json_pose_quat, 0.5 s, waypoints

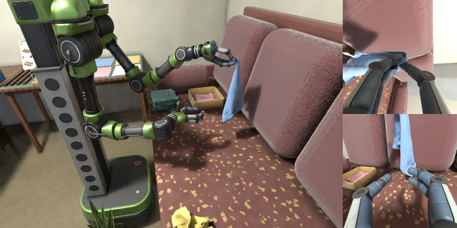R 540 -218 905, 94 32 -10, 33 -95 0, 35, tips 0 -26 146, 12 25 147, -12 26 146. L 709 -165 1128, 85 -39 -34, 12 -49 86, 0, tips 0 5 145, 12 -2 147, -12 1 146. Base. Camera 322 -1043 1454, 9 83 -55, 99 -14 -5
{"right": {"position": [0.540, -0.218, 0.905], "rotation": [0.111, -0.732, -0.122, -0.661], "gripper": 0.035, "thumb": [0.000, -0.026, 0.146], "index": [0.012, 0.025, 0.147], "middle": [-0.012, 0.026, 0.146]}, "left": {"position": [0.709, -0.165, 1.128], "rotation": [0.409, 0.765, 0.295, 0.401], "gripper": 0.000, "thumb": [0.000, 0.005, 0.145], "index": [0.012, -0.002, 0.147], "middle": [-0.012, 0.001, 0.146]}, "base": [0.000, 0.000, 0.000]}

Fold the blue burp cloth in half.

{"right": {"position": [0.551, -0.202, 0.909], "rotation": [0.071, -0.736, -0.082, -0.668], "gripper": 0.030, "thumb": [0.000, -0.023, 0.145], "index": [0.012, 0.023, 0.146], "middle": [-0.012, 0.025, 0.147]}, "left": {"position": [0.709, -0.173, 1.127], "rotation": [0.409, 0.764, 0.296, 0.401], "thumb": [0.000, -0.021, 0.129], "index": [0.012, 0.020, 0.135], "middle": [-0.012, 0.020, 0.135]}}
